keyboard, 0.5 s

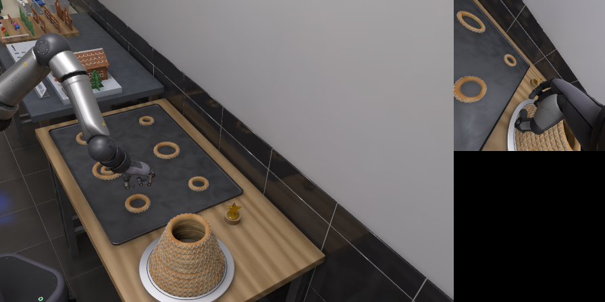R -187 845 926, 1 100 0, 89 -1 46, 16, tips 14 19 91, 14 59 92, 6 37 62, -8 34 55. Base. Camera 1022, 5 60 80, 100 -9 0

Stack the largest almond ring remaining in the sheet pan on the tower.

> a52 f31 w68 q21
